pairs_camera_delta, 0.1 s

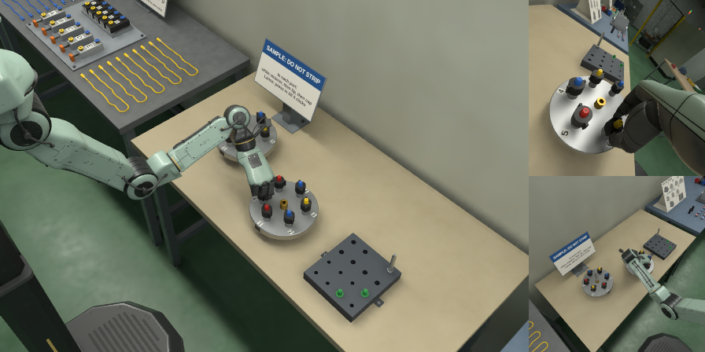R -4 50 1746, 2 65 76, 44 68 -59, 18, tips 12 29 148, 22 78 150, 8 54 76, -13 52 68. Base. Camera 2328, 0 -66 -75

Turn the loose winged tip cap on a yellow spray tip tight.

position x=-1 y=+0 z=+0 rotation rx=-0.1 ry=+0.1 rz=+0.5 grip=+1 thumb thumb_x=+2 thumb_y=-1 thumb_z=+0 index index_x=-1 index_y=+2 index_z=+0 middle middle_x=+0 middle_y=-1 middle_z=+1 ring ring_x=+0 ring_y=-1 ring_z=+0
